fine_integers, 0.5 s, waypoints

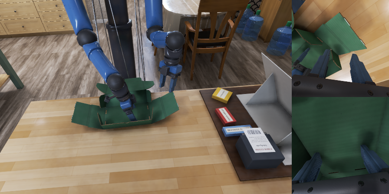R 475 76 18, -2 26 -97, -100 -8 0, 90. L 450 251 161, 15 -14 -98, 73 68 1, 47. Base. Camera 1108 142 705, -74 1 -67, 5 100 -4
47548,7574,1785,-21653,20027,2834,9033,45016,25065,16096,11765,27052,-1038,4747,0,0,0

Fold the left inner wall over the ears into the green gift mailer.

47211,7001,577,-21609,20101,2852,9050,43022,16965,13398,20427,22593,1192,9400,0,-1,-1
